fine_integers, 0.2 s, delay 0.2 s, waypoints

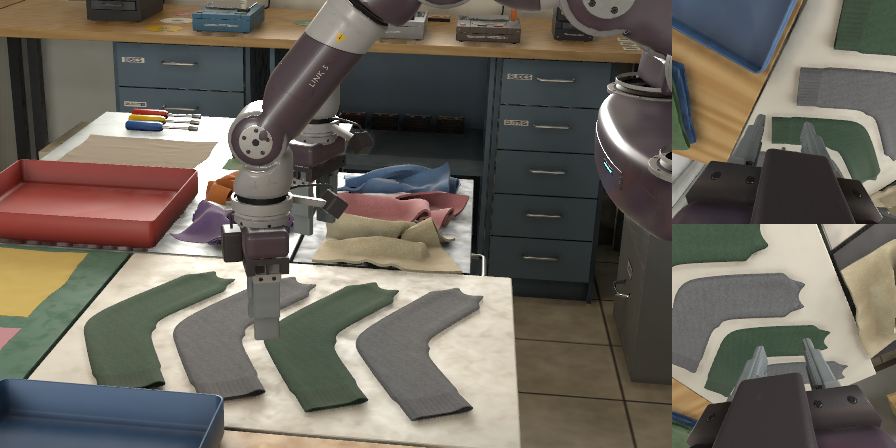R 533 -121 930, -1 0 -100, -40 -91 0, 52. L 549 200 921, 0 0 -100, 31 -95 0, 52. Base. Camera 336 1318 1456, 11 -93 -34, -99 -12 2
53309,-12074,92967,-30731,6476,206,5200,54922,20006,92082,-31031,-4892,71,5199,0,0,0

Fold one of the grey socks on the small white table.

57858,-14652,91088,-30333,8101,68,4799,60111,15677,91614,-30844,-6016,49,4799,41,50,5
